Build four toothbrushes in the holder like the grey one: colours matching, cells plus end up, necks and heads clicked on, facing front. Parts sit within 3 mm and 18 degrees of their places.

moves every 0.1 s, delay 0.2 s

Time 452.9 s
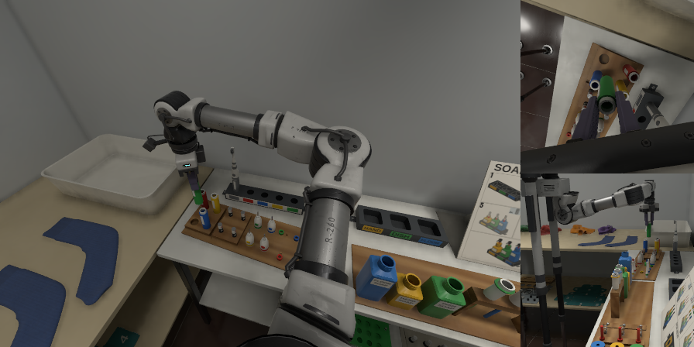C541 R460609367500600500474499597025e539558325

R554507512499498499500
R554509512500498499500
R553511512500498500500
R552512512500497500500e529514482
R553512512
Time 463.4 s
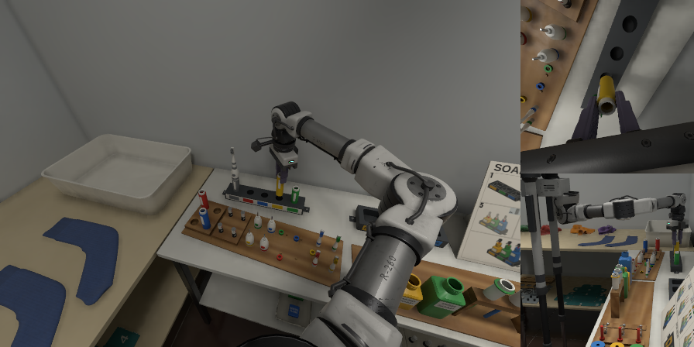C541 R517625388500600500466500594025e566570310

R500505499
R501511499
R501515499
R500517500
R500517500
R500517500
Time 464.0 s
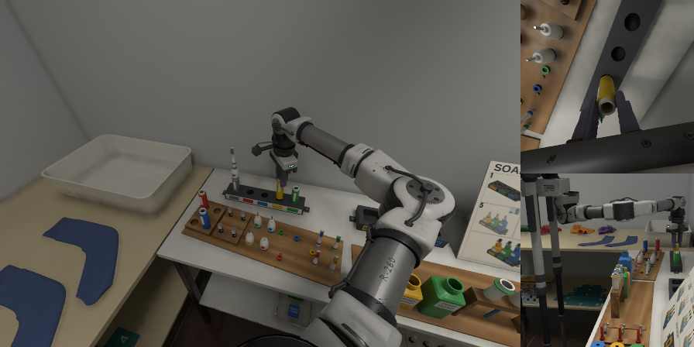C541 R518631388500600500466500594025e566573310

R500514500
R500511500
R500506500
hold
hold
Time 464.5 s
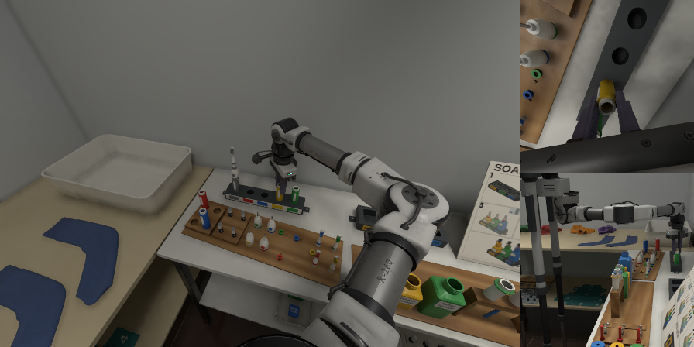C541 R518638388500600500466500594025e567576310

R500500500500499500512
hold
hold
hold
hold
hold
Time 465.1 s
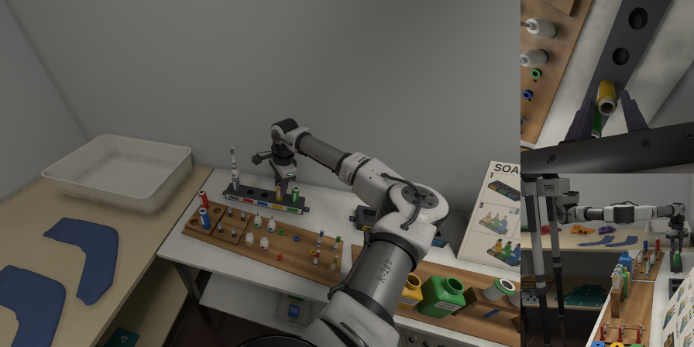C541 R518638388500600500466500594037e567576310

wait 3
R500493500
R499484500
R495475498
R488472494500501500503
R474477488
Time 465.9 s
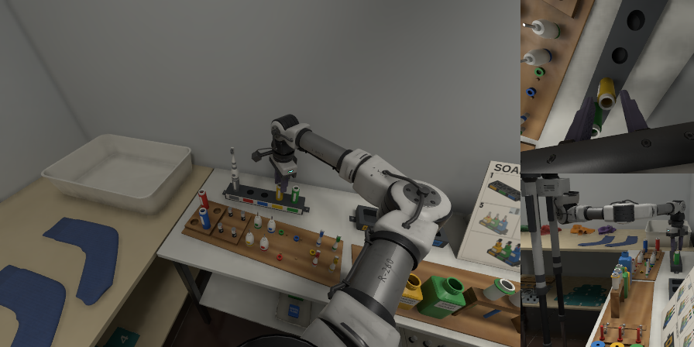C541 R517632387500600500466500594037e566573310

R461486482e492496507
R453494478499501500500e490500509
R451499477499502500500e488498510
R451500477500503500500
R451500477500503500500
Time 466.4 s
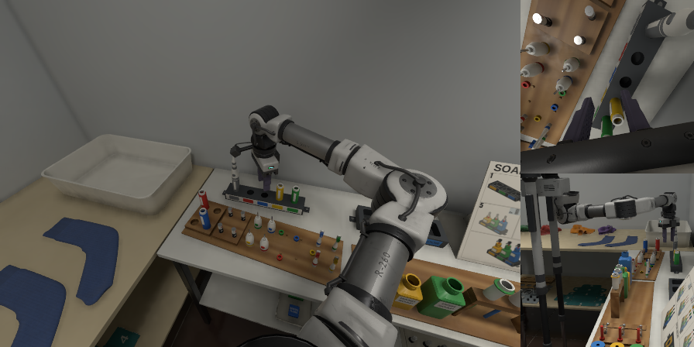C541 R498625378500600500468500595040e562570313

R451500477500503501500
R450500477499503501500
R450500477
R452500477500502500500
R457504479
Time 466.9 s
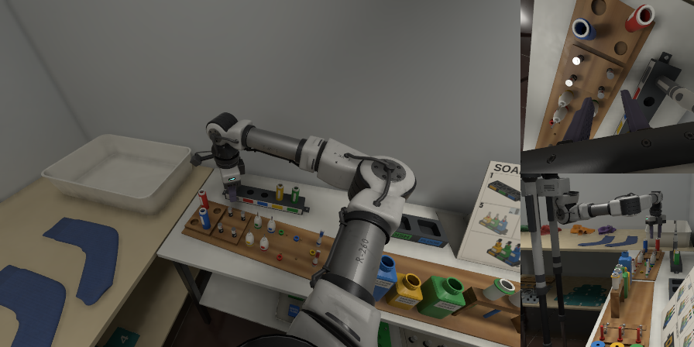C541 R472625366500600500473500596040e551568321

R464508483
R475510489
R486508494
R494505497
hold
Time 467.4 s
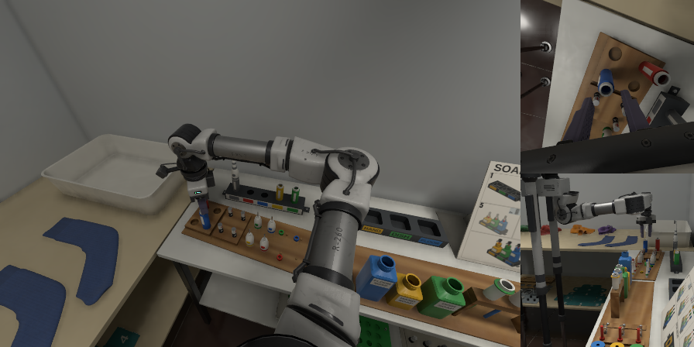C541 R456628359501600500474500596040e541568326

hold
hold
R500505501
R501510502
R501516502
R501518501
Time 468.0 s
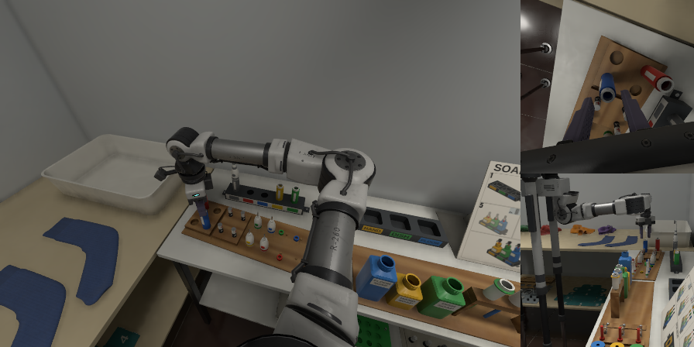C541 R455631359500600500474500596040e541570327

R500514500
R499509500
hold
hold
hold
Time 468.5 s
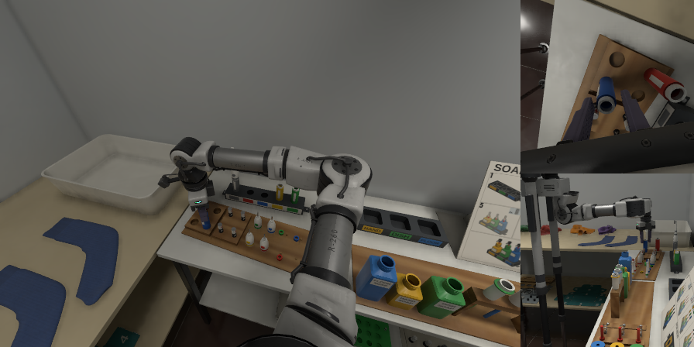C541 R455637359500600500474500596040e541573327

R501500500500501500460
hold
R500500500
hold
hold
hold
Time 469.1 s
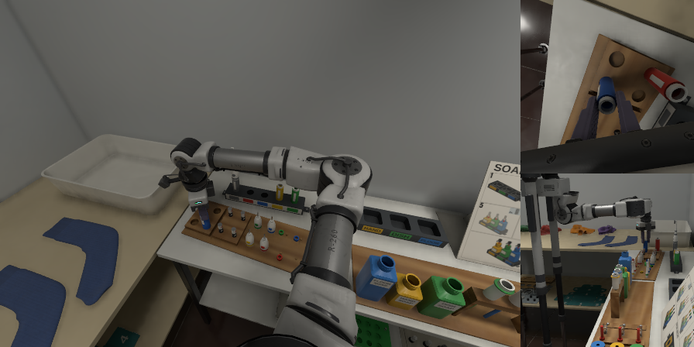C541 R455637359500600500475500597025e541573327

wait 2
R500492500
R501483500
R507472504
R514466510
R526470518500499500500
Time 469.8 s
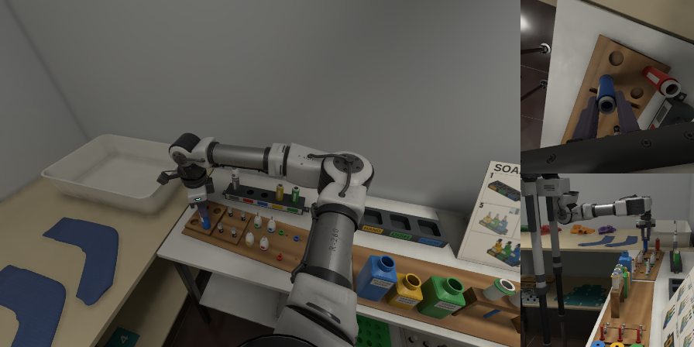C541 R456630359500600500474500597025e542569326

R536480524500498500500
R543488529500498500500
R545491530500497500500
R545494531500496500500
R545495531500496499500
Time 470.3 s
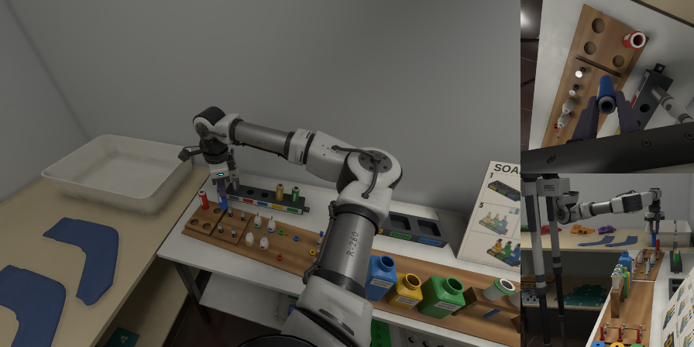C541 R475620372500600500471500596025e551566321

R546498531500497499500
R545501530501498500500
R540509526501498500500
R533514522
R522515515
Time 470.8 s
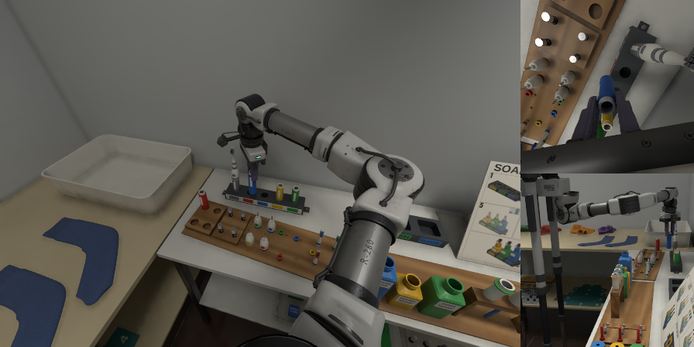C541 R499621388500600500466500594025e557567317

R512511509
R505506504
hold
hold
hold
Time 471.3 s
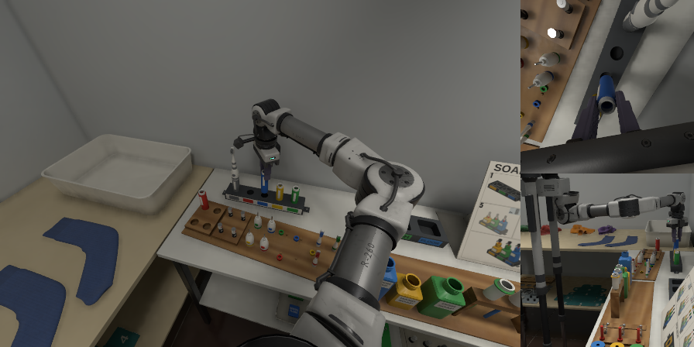C541 R504625392500600500466500594025e557570317

hold
R500505499
R500511499
R501516500
R501517500
R500518500
R500517500e501512500
